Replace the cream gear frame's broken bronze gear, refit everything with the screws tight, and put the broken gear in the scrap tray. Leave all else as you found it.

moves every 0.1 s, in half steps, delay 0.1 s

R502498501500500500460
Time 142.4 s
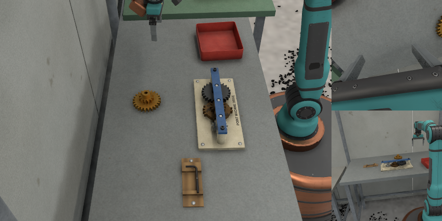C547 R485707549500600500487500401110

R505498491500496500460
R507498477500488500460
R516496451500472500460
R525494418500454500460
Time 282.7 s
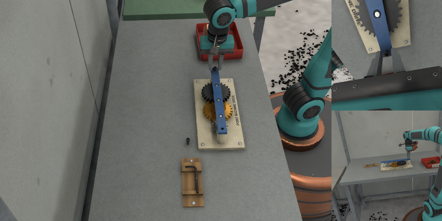C547 R538721509500600500400500500022

R492478474
R480478445
R468482412
R458488385
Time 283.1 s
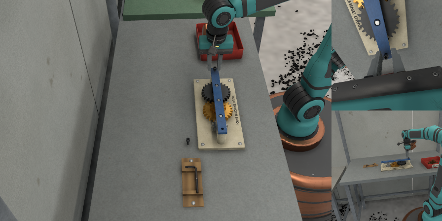C547 R536718503500600500400500500022

R451494366
R447498359
R447498354
R445498354
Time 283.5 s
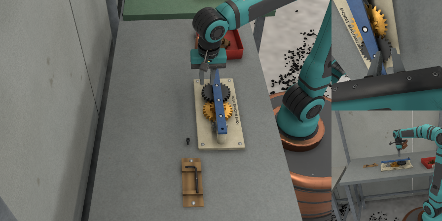C547 R527717482500600501400500500022

R445498354
R447500354
R448502357
R452510371
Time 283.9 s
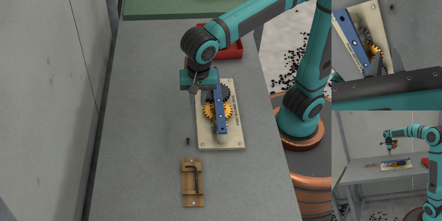C547 R518717458500600501400500500022

R459526394
R472544426
R485562457
R495564482
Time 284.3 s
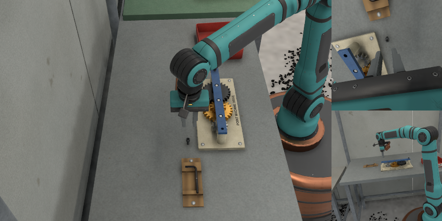C547 R512722441500600501400500500022

R499554496
R502532501
R501516503
hold
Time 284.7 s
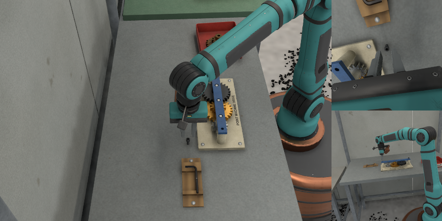C547 R511731440500600500400500500022

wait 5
R503496503
hold
hold
R502500501500500500503
R502504501
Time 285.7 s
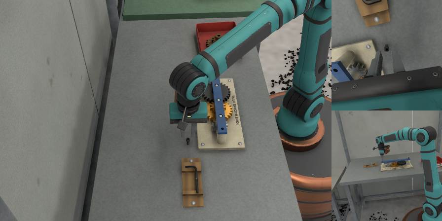C547 R511731440500600500400500500022

R502512501
R503518503
R503522503
R501522503
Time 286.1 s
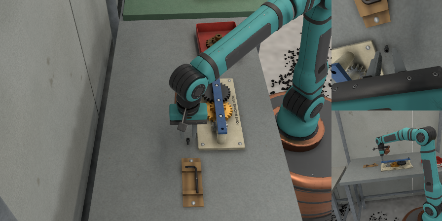C547 R511733440500600500400500500025

R502518501
R502512501
hold
hold
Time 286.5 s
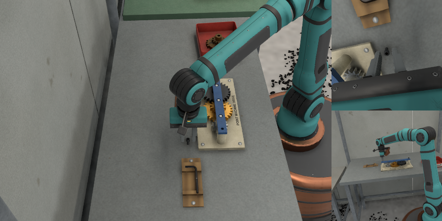C547 R511737440500600500400500500025

hold
hold
R501498503499500502475
hold
hold
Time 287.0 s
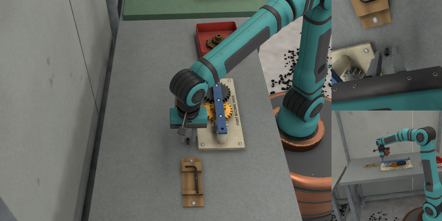C547 R511737440500600500400500500012

R502496501500500500500
R502492501
R502482501
R502462501
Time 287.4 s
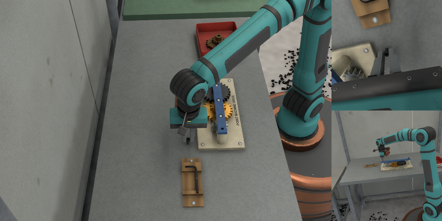C547 R511737440500600500400500500012

R501438503
R504418501
R504404501
R515402501
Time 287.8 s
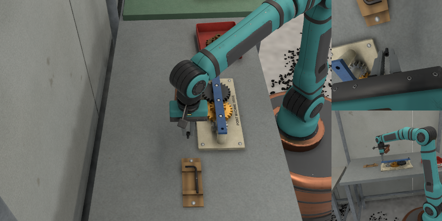C547 R511725440500600500400500500012

R533414502
R565436502
R598460503
R618480501
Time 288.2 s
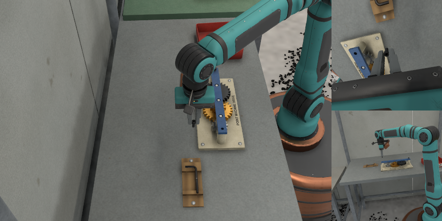C547 R517715440500600500400500500012

R618492501
R597500500
R566502503
R539504502
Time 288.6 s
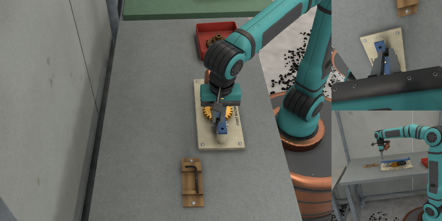C547 R535714440499600500400499500012

hold
hold
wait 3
R502502501
R502508501
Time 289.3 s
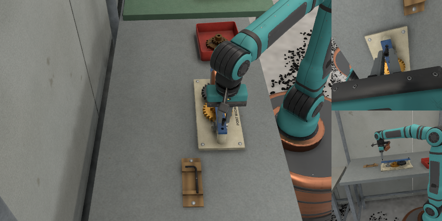C547 R538714440500600500400500500012

R502512501502500501500
R502514501
R502514501
R501514503
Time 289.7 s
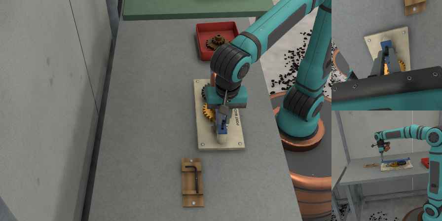C547 R538716440500600501400500500012

R501512503
R501512503
R502512501
R502510501
